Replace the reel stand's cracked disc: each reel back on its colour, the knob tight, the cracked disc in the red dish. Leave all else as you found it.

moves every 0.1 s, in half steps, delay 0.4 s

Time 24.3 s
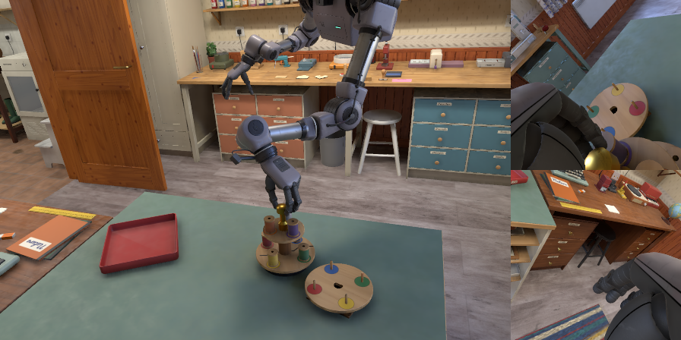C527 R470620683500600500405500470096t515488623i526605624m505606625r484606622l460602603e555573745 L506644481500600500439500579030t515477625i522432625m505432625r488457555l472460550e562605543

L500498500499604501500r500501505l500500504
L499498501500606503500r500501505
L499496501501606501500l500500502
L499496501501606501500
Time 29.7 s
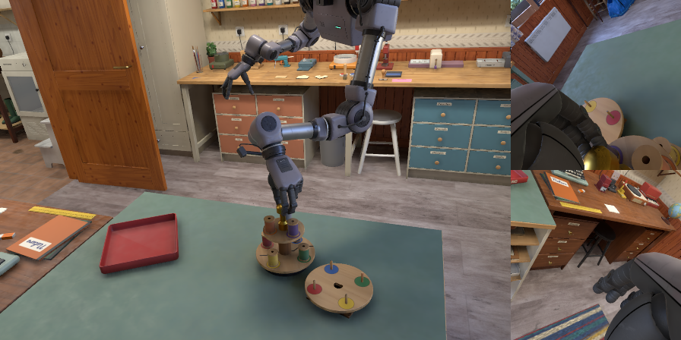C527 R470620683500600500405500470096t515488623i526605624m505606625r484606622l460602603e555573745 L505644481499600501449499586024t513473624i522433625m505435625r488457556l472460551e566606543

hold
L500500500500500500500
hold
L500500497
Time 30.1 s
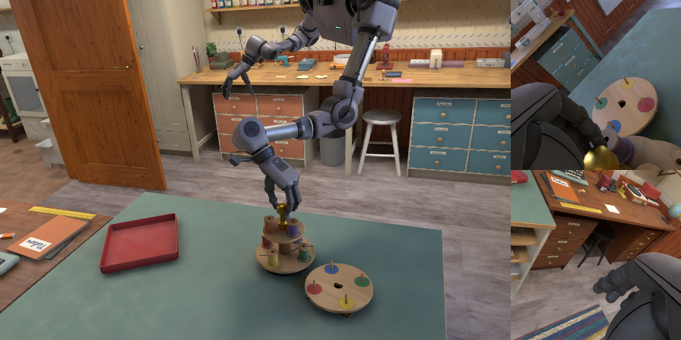C527 R470620683500600500405500470096t515488623i526605624m505606625r484606622l460602603e555573745 L505644481500600500421500561024t514473624i522433625m505435625r488457555l472460551e554601540

hold
Lt504482495i499508498m500507498
Lt502493498i500503499m500503499
L500500497500502497500t500501500i500499500m500499500
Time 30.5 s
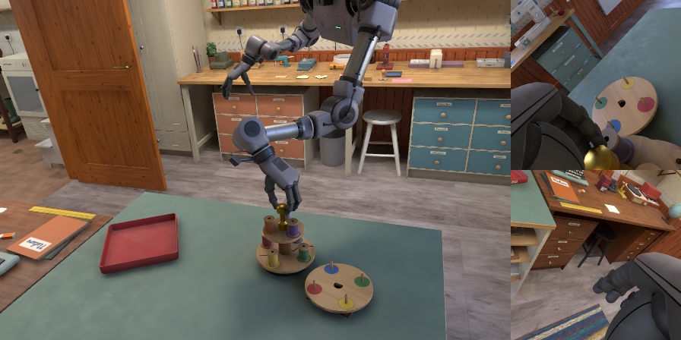C527 R470620683500600500405500470096t515488623i526605624m505606625r484606622l460602603e555573745 L505644481499600500421500561024t514473624i522433625m505435625r488457555l472460551e554601541

L498500496500504497500
L498500496500506500500i500499500m500499500
L500500497500520500500t501500500i500499500m500499500
L500500500500540500500t500501500i500497500m500498500
L501502501500566500500t501505499i501494500m500493499r500501502l500501502
L503500500500588500500i500496500r500502506l500501504
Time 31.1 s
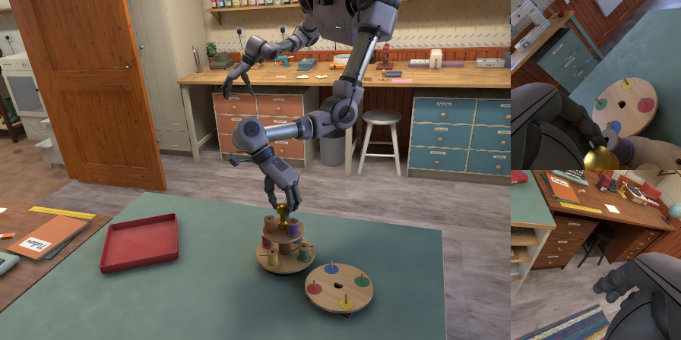C527 R470620683500600500405500470096t515488623i526605624m505606625r484606622l460602603e555573745 L505644481500600500422500562028t514476624i522432625m505433625r488457555l472460551e554601540

L503500500500598500500t501503500m500496500r500502507l500501504
L500500500500602500500r500502507l500501505
L500500500501604501500r500501505l500501504
L500500500501604501500t500499500l500501504
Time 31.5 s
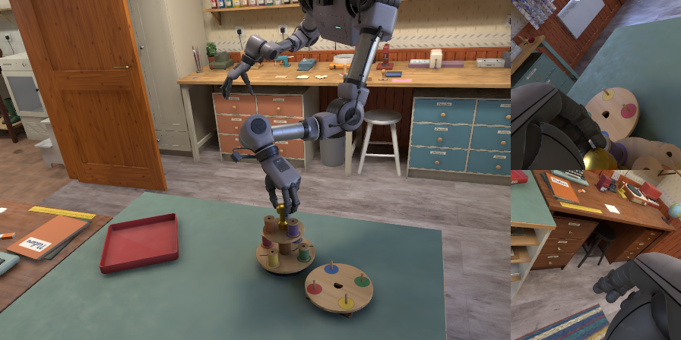C527 R470620683500600500405500470096t515488623i526605624m505606625r484606622l460602603e555573745 L505644480500600500444500583033t514477624i523429625m505431625r488457556l472460551e561604543

L500500500501604501500
L500500500501602501500r500500501
L500500500501604501500
L500500500503604503500
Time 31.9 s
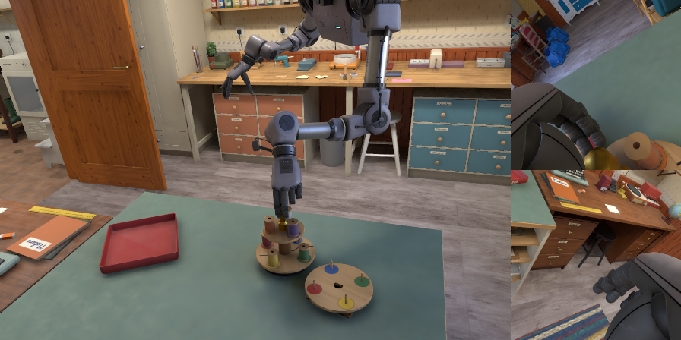C527 R470620683500600500405500470096t515488623i526605624m505606625r484606622l460602603e555573746 L505644480501600500517500599039t515480624i523427625m505426625r489460564l473462557e582608541

L500498500503604503500
L501498499501600501500
L501500499503602500500
L499498499503602500500
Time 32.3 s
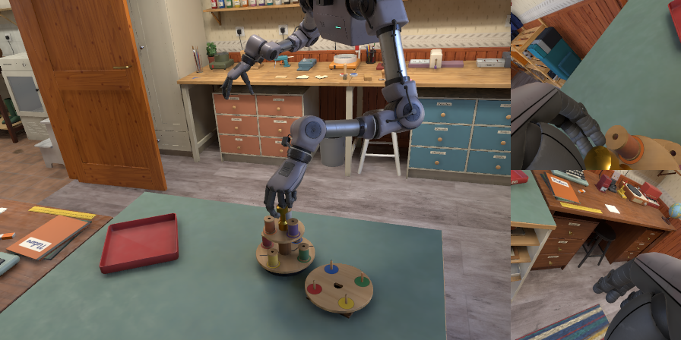C527 R470620683500600500405500470096t515488623i526605624m505606625r484606622l460602603e555573746 L505644481501600499587499549038t515480624i523427625m505426625r489460566l473462559e603597521

L499496499503602500500
L499496499503602500500
L499498501504604498500
L497498503504604498500
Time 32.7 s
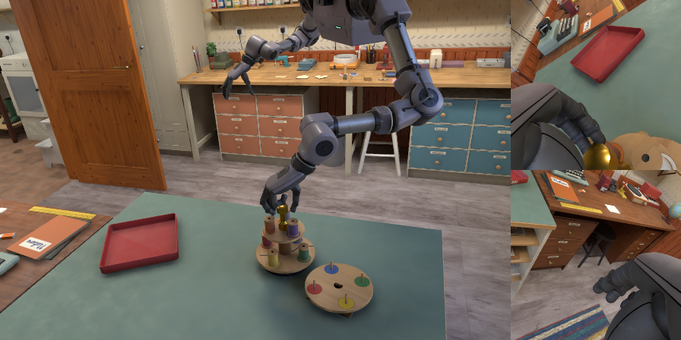C527 R470620683500600500405500470096t515488623i526605624m505606625r484606622l460602603e555573745 L506644481501600499599499484038t515480624i523427625m505426625r489460566l473462559e602589510

L499498504504584498500
L499496504503554497500
L502498504500528497500
hold
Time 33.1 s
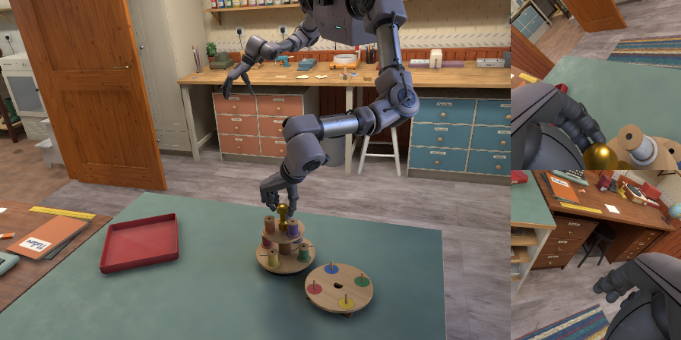C527 R470620683500600500405500470096t515488623i526605624m505606625r484606622l460602603e555573745 L506644480500600499551499414038t515480624i523427625m505426625r489460566l473462559e574587507

hold
hold
Lm500501500
L500500500500498500500t500496500i500504500m500504500
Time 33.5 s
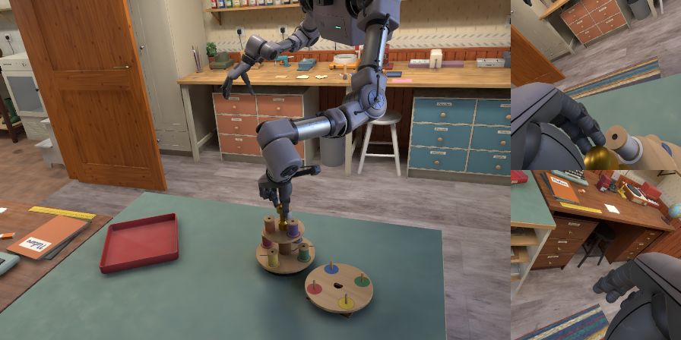C527 R470620683500600500405500470096t515488623i526605624m505606625r484606622l460602603e555573745 L505643481500600500519500402038t515480624i523427625m505426625r489460566l473462559e565586509

L500500500500496500500m500505500
Lt500496500i500504500m500505500
L500500500500496500500t500496500i500504500m500505500
L500500500500494500500i500504500m500504500
L500500500500476500500t500501500i500504500
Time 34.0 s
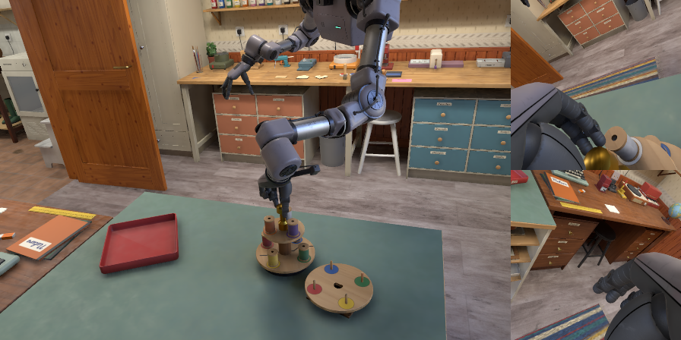C527 R470620683500600500405500470096t515488623i526605624m505606625r484606622l460602603e555573745 L505644481500600500519500402037t515479624i523427625m505428625r489460566l473462559e565586509

L501500499500452500500t500494499i500502500m500503499r500500499
L503500497500426500500t501485496i500505498m500505497r500500497l500500497
L501500499500404500500t502479494i499508497m500509496
L501500499499394501500t502482495r500500497
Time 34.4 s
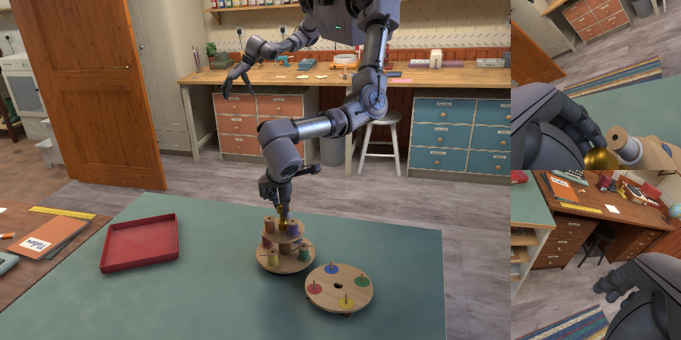C527 R470620683500600500405500470096t515488623i526605624m505606625r484606622l460602603e555573745 L505644481500600500522500403028t515475624i522432625m505433626r489460566l473462559e566586509

L500500500500394503500t502482495i499511497m500511496r500500497l500500498
L500500500500394503500l500500498
L500500500499392501500m500510497r500500497l500500498
L500500500499392501500i499510498r500499497l500499498
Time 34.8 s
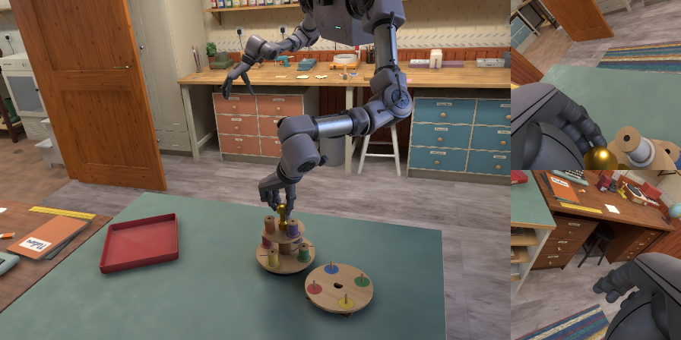C527 R470620683500600500405500470096t515488623i526605624m505606625r484606622l460602603e555573746 L506644481502600500576498435025t515472624i522432625m505433625r489460563l473462557e591587506

L500500500499394501500
L500500500497392500500r500499497l500499498
L499500499497392500500
L500500497497394500500
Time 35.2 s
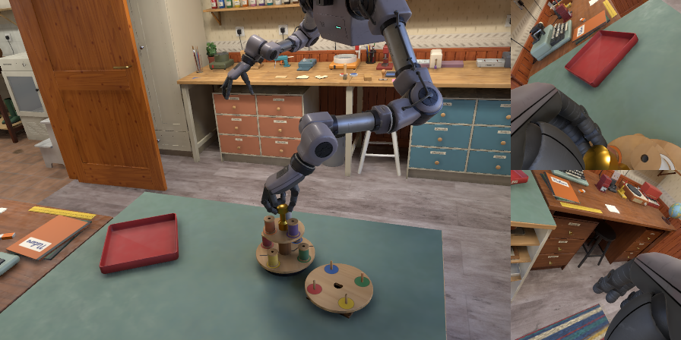C527 R470620683500600500405500470096t515488623i526605624m505606625r484606622l460602603e555573745 L506644481501600501600499499025t515473624i522433625m505434625r489460560l473462555e603590511

L501500499497390497500r500499499l500499498
L501500499498394496500
L500500500498392496500
L500500500499394499500
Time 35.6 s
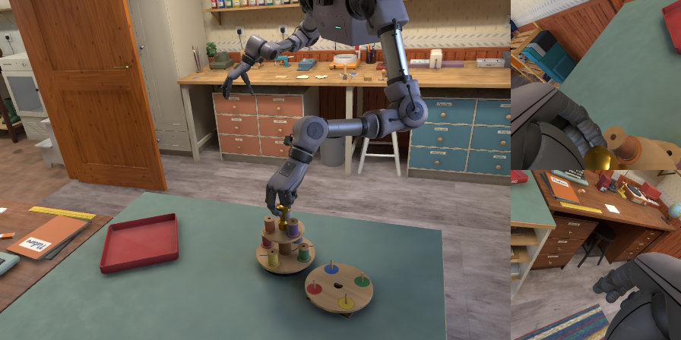C527 R470620683500600500405500470096t515488623i526605624m505606625r484606622l460602603e555573745 L505644481499600501563499578025t515473624i522433625m505434625r488459557l473461552e594605534

L501500499499394499500
L501500499500392497500
L500500500500400497500
L501500499500440497500
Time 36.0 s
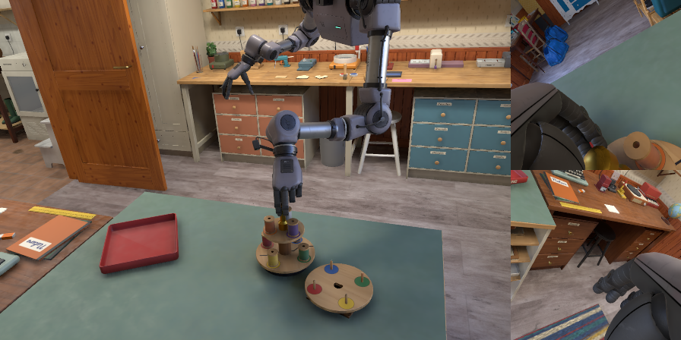C527 R470620683500600500405500470096t515488623i526605624m505606625r484606622l460602603e555573745 L505644481500600501496499600025t515473624i522433625m505435625r488458556l472460551e577608543

L501500499500480497500
hold
Lt504481494r500499500
Lt503485496i499507498m500507497
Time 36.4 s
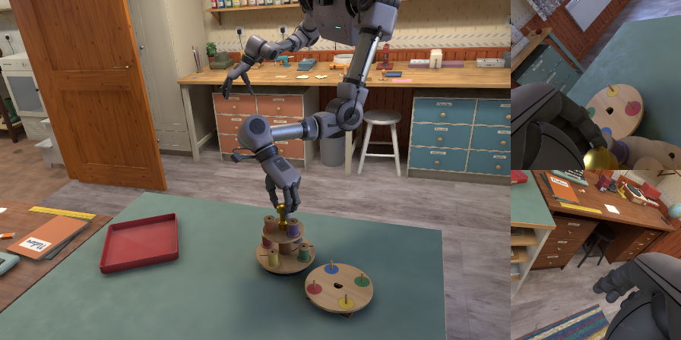C527 R470620683500600500405500470096t515488623i526605624m505606625r484606622l460602603e555573745 L505643481500600500423500564025t514473624i522433625m505434625r488458556l472460551e554601541

L501500499500502500500t501495499i500502499m500502499r500501500
Lt499500500i500499500m500499500r500501500
L501500499500504500500t499500500
L500500500500508500500t499500500i500499500m500499500
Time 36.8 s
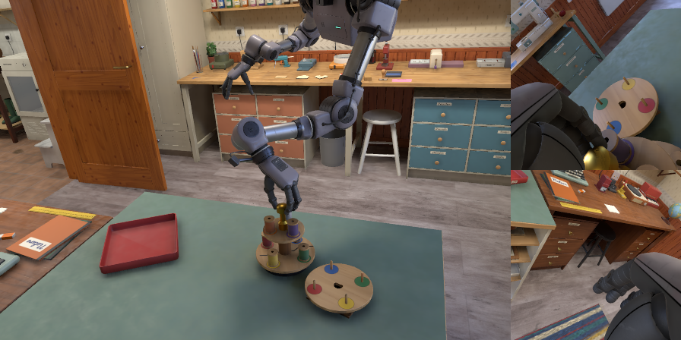C527 R470620683500600500405500470096t515488623i526605624m505606625r484606622l460602603e555573745 L505643481500600500420500561025t515474624i522433625m505434625r488457556l472460551e554601540

L501500501500524500500t500500499i500499500m500499500
L501500501500544500500t500502500i500497500m500497500
L500502500500570500500t500505500i500495500m500493500r500501503l500501502
L500502500500592500500t500505500m500494500r500501505l501502505
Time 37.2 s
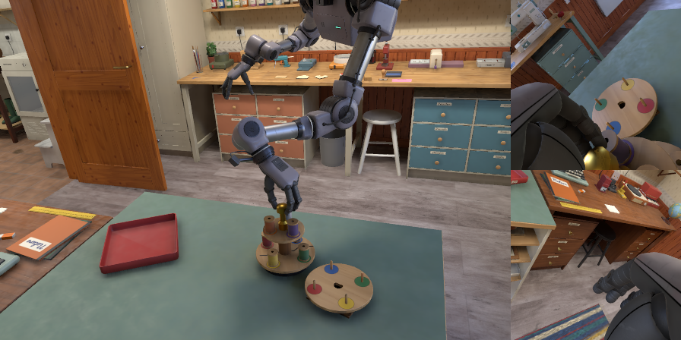C527 R470620683500600500405500470096t515488623i526605624m505606625r484606622l460602603e555573745 L505643481500600500422500563028t514476624i522432625m505433625r488458556l472460551e555601541

L503500500500600500500t500502500r500500506l501502507
L501500499501606501500r500501506
L500500500501604501500r500501505l500500504
L500500500501602501500l500500502
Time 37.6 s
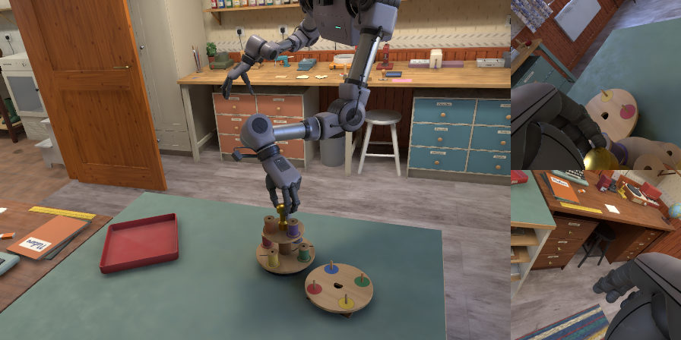C527 R470620683500600500405500470096t515488623i526605624m505606625r484606622l460602603e555573745 L505644481500600500454500589035t514479624i523428625m505428625r488459557l472461552e567606544

L500500500501600501500r500500502
L500498500501604501500r500500501
L500498500501606501500
L500500500503606503500
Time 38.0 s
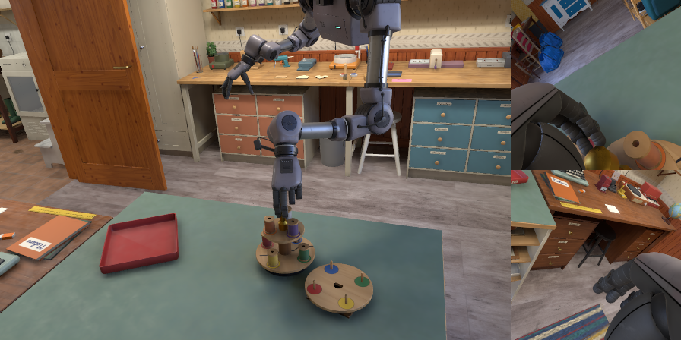C527 R470620683500600500405500470096t515488623i526605624m505606625r484606622l460602603e555573746 L506644481501600500522500598039t514480624i523427625m505426625r489460564l473462558e583608541

L499498499503604503500
L499498499503602503500
L499498499503600500500
L500498500503602500500
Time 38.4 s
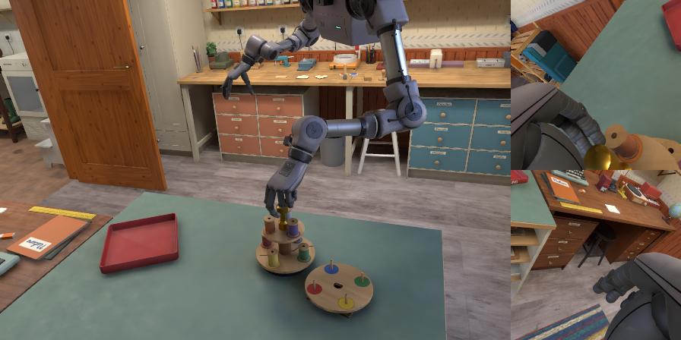C527 R470620683500600500405500470096t515488623i526605624m505606625r484606622l460602603e555573746 L506644481502600499589499546038t514480624i523427625m505426625r489460566l473462559e603597520

L499498501504602501500
L497496500504604501500
L497496500503604500500
L499498501501598499500
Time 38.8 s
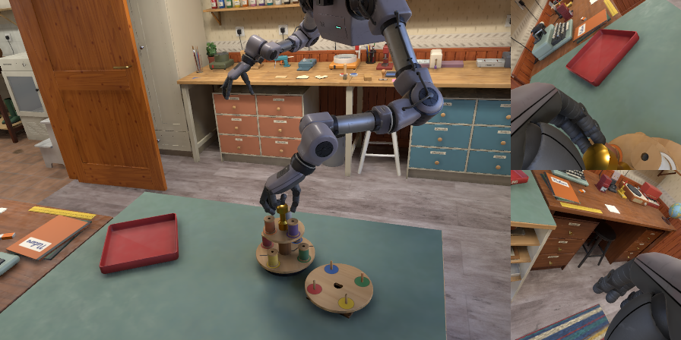C527 R470620683500600500405500470096t515488623i526605624m505606625r484606622l460602603e555573745 L506644480501600498596498471038t514480624i523427625m505426625r489460566l473462559e598587507

L497498503503576497500
L497496503503548497500
L501496501501526499500
L501498501
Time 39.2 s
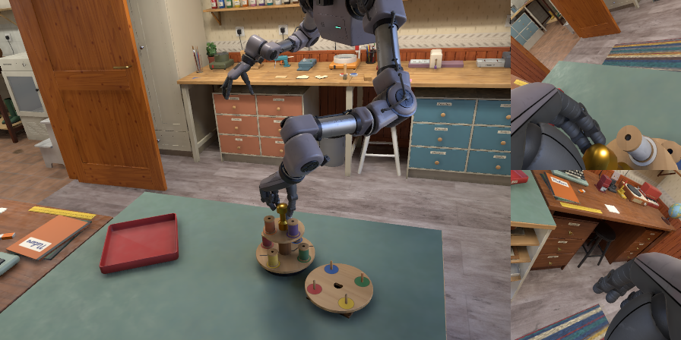C527 R470620683500600500405500470096t515488623i526605624m505606625r484606622l460602603e555573745 L506644480499600499548499412038t514480624i523427625m505426625r489460566l473462559e574587508

hold
hold
L500500500500498500500t501499500i500501500m500502500
L500500500500496500500t501495500i500504500m500505500
